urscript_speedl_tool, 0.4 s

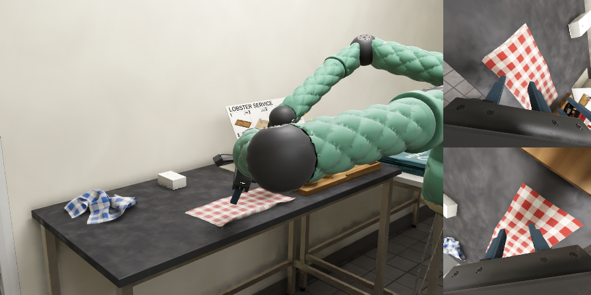R 127 498 1541, -35 94 7, 93 35 -6, 47. L 37 497 1341, -24 86 45, 13 -43 89, 47. Base. Camera 583, 0 25 97, 100 1 0

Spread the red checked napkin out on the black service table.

speedl(in_tool([0.007, -0.085, 0.018, -0.31, -0.33, -0.58]), a=5) # right
rq_move(137) # right
speedl(in_tool([-0.030, 0.050, 0.000, 0.15, -0.16, 0.60]), a=5) # left
rq_move(137) # left
set_base([0.000, 0.000, 0.000])
